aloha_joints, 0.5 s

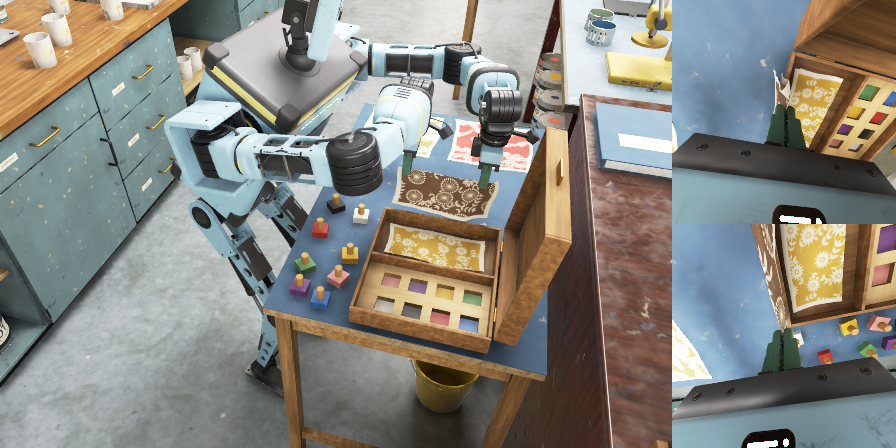R joints 131 2 -91 101 -77 87 -97, 374 72 187, 0 0 -100, 26 -97 0, 2. L joints 120 25 -82 84 -88 99 -105, 558 117 187, -1 0 -100, 26 -97 0, 2. Torso joints 395. Base. Camera 778 -959 996, -38 64 -67, 86 51 0
[2.103, 0.434, -1.435, 1.470, -1.536, 1.731, -1.840, 0.02, 2.283, 0.042, -1.581, 1.767, -1.344, 1.523, -1.687, 0.02, 0.395, 0.000, 0.000, 0.000]

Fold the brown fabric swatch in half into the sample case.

[2.102, 0.436, -1.435, 1.471, -1.536, 1.731, -1.841, 0.03, 2.283, 0.040, -1.581, 1.765, -1.344, 1.524, -1.687, 0.03, 0.395, 0.006, -0.022, 0.002]
